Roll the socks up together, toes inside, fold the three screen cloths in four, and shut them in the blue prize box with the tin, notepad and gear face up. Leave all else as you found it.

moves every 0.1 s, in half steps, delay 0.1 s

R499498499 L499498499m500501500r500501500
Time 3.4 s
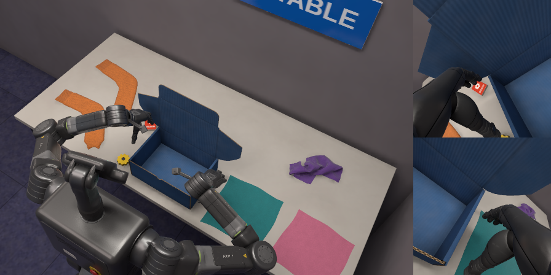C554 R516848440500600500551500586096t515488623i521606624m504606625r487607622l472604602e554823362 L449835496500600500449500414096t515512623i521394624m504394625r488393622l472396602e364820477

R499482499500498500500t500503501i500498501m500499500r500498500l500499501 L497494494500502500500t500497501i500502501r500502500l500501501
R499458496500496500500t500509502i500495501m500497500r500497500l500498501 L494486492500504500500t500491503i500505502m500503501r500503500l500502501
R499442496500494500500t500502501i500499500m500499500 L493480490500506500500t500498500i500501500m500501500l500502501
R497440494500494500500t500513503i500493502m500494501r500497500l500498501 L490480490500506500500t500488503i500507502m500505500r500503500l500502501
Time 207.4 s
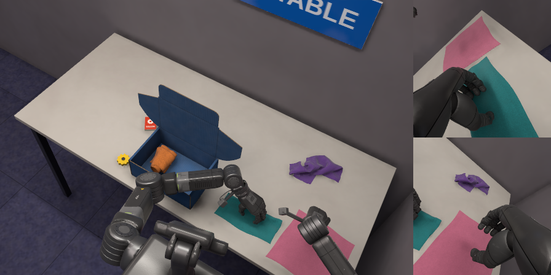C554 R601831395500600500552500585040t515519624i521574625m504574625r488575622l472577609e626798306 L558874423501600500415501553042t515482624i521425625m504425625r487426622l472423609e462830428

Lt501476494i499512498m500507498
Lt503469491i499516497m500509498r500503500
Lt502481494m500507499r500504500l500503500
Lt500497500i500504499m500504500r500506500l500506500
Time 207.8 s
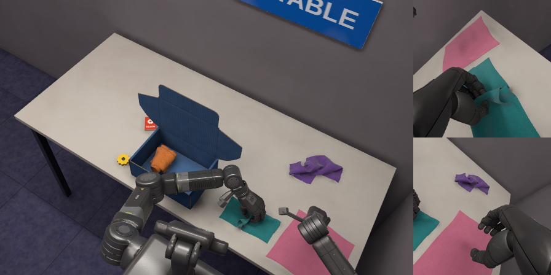C554 R601831395500600500552500585040t515519624i521574625m504574625r488575622l472577609e626798306 L558875423501600499415501553003t517454617i520439623m504434623r487431622l472429609e462830428

Lt499506504i500501501m500502501r500506500l500507500
L497500500t499507504i500500501l501504500
Lt499511503i500496501m500499501r500499500l501499500
Lt499514503i501492501m500496501r500495500l500494500
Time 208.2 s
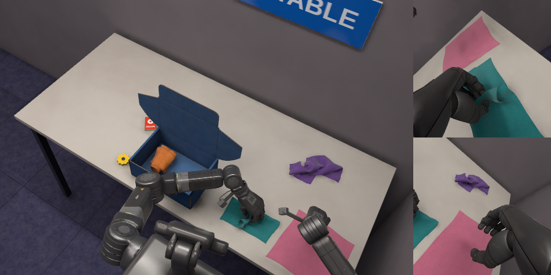C554 R601831395500600500552500585040t515519624i521574625m504574625r488575622l472577609e626798306 L558875423502600499415502553010t516462622i520439624m504435624r487436622l473434609e462830428

Lt499514503i501492502m500495501r500494500l500494500
Lt499512502i501492502m500495501
Lt500510502i500494501
Lt500500501i500499500m500500501r500505500l500504500
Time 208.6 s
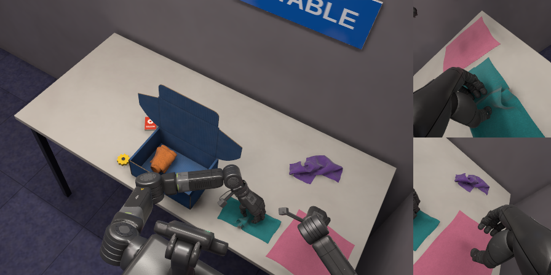C554 R601831395500600500552500585040t515519624i521574625m504574625r488575622l472577609e626798306 L558874423502600499415502553028t515474624i521431625m504430625r487430622l473429609e462830428

Lt501489498i500505499m500503499l500506500
Lt502479494i499512497m500506498
Lt503473490i499514496m500507497
Lt502484494i500509498m500505499r500501500
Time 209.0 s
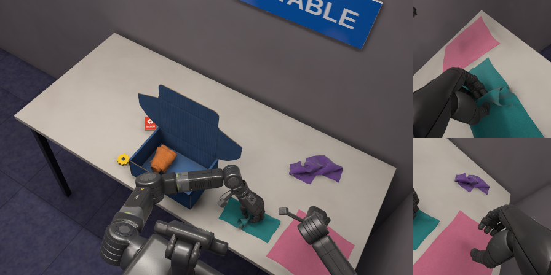C554 R601831395500600500552500585040t515519624i521574625m504574625r488575622l472577609e626798306 L558875423501600499415501553003t517455619i520440623m504436623r487436622l472434610e462830428

Lt500497500i500503500m500502501r500502500l500502500
Lt501491496i500508498m500503500r500503500
Lt501491497r500503500l500503500
Lt502486494i500511497m501505499r500503500l500503500
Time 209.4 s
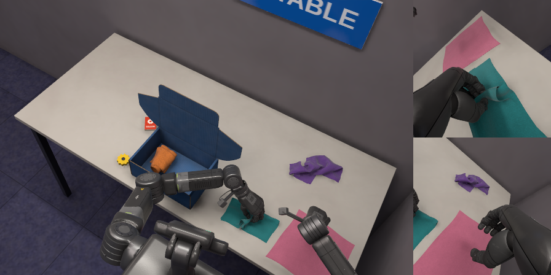C554 R601831395500600500552500585040t515519624i521574625m504574625r488575622l472577609e626798306 L558875423501600499415502553000t516454619i521440624m504438623r487439622l472437610e462830428

Lt502485494
Lt502485493i499513496m500505499r500502500l500502500
Lt502484492i499514495m500505498r500502500l500502500
Lt502483492m500506498r500502500l500502500
Lr500502500
Li499515495l500501500
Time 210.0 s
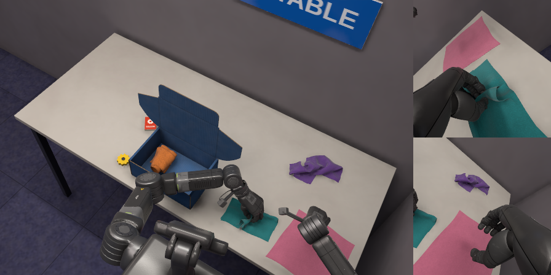C554 R601831395500600500552500585040t515519624i521574625m504574625r488575622l472577609e626798306 L558875423502600499415502553000t517453620i521440625m504440624r487443622l472441609e462830428

Lm500506498r500501500
Lt502482491r500501500l500501500
Li499516494m500506498
Lm501506498r500501500l500501500
hold
Lm500506497r500501500
hold
Ll500501500
L497498497m501506498
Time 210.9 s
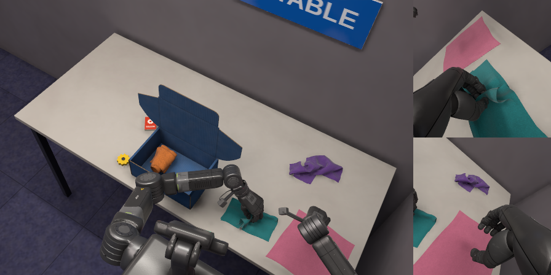C554 R601831395500600500552500585040t515519624i521574625m504574625r488575622l472577609e626798306 L558874423502600499415502553000t517454621i522440625m503442624r487445622l472443609e462830428

L497494497
L497488500t502481491
L497482500i498517494
L497478500m500507497r500501500
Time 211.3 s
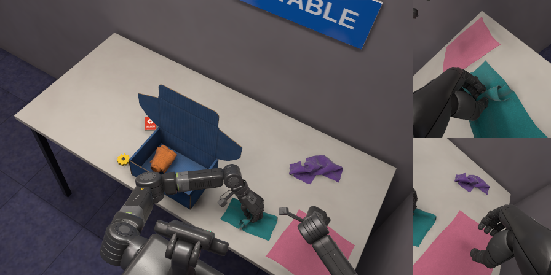C554 R601831395500600500552500585040t515519624i521574625m504574625r488575622l472577609e626798306 L558873423501600499415501553000t517453621i522439625m504441625r487445622l472443609e462829428

L499476499
L497474500t502480490i498518493l500501500
L497470500r500501500
L497466503
